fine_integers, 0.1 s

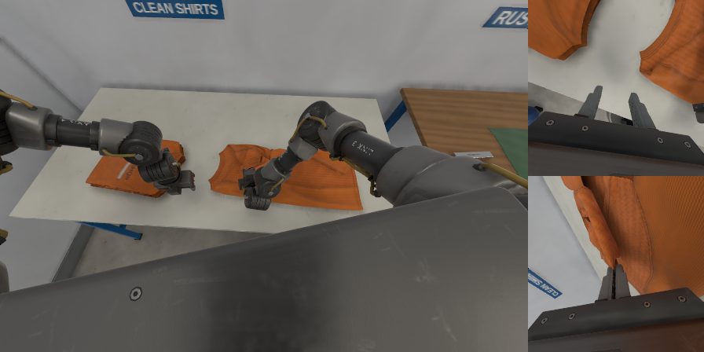R 515 -15 59, 84 12 -53, -54 13 -83, 3. L 449 213 142, 17 4 -98, -10 -99 -5, 48. Base. Head -12 62. Camera 113 -13 766, 46 -10 -88, -21 -98 0
51524,-1489,5880,-15125,16218,-7070,251,44945,21293,14189,-30810,1681,-2595,4783,0,0,0,-2088,10816

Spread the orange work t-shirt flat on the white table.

51420,-1558,5862,-15124,16205,-7085,2151,44942,21293,14189,-30810,1682,-2594,4783,-2,0,-4,-2083,10807
